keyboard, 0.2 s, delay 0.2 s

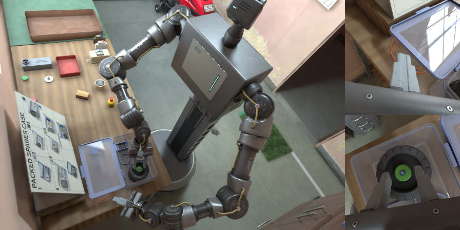R 115 1065 392, 11 86 -49, -98 0 -22, 38. L 24 1045 222, -75 57 34, 42 0 91, 0. Base. Camera 1169, 21 81 55, 97 -26 0

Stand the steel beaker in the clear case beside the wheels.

R> a21 r4 w41 e4
